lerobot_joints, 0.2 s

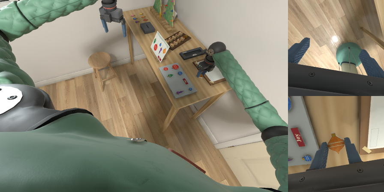R joints 43 30 -50 96 51 -103 1, 783 -140 67, -1 1 -100, 72 -69 -1, 37. L joints 65 70 -61 115 84 -98 43, 676 433 308, 0 0 -100, 0 -100 0, 110. Torso joints 799. Base. Head 22 60. Camera 125 29 721, 46 19 -87, 38 -93 0
{"right_j1.pos": 43.1, "right_j2.pos": 29.5, "right_j3.pos": -50.0, "right_j4.pos": 95.8, "right_j5.pos": 51.0, "right_j6.pos": -102.7, "right_j7.pos": 0.8, "right_grip.pos": 33, "left_j1.pos": 65.4, "left_j2.pos": 69.6, "left_j3.pos": -61.3, "left_j4.pos": 114.8, "left_j5.pos": 84.3, "left_j6.pos": -98.2, "left_j7.pos": 42.6, "left_grip.pos": 100, "t1.pos": 799.1, "forward.pos": 0.0, "left.pos": 0.0, "turn_left.pos": 0.0, "pan.pos": 22.1, "tilt.pos": 59.9}

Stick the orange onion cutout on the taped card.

{"right_j1.pos": 42.0, "right_j2.pos": 29.2, "right_j3.pos": -46.1, "right_j4.pos": 93.4, "right_j5.pos": 48.6, "right_j6.pos": -103.5, "right_j7.pos": 14.3, "right_grip.pos": 30, "left_j1.pos": 65.4, "left_j2.pos": 69.6, "left_j3.pos": -61.3, "left_j4.pos": 114.8, "left_j5.pos": 84.3, "left_j6.pos": -98.2, "left_j7.pos": 42.6, "left_grip.pos": 100, "t1.pos": 799.1, "forward.pos": 0.0, "left.pos": 0.0, "turn_left.pos": 0.0, "pan.pos": 22.0, "tilt.pos": 59.9}
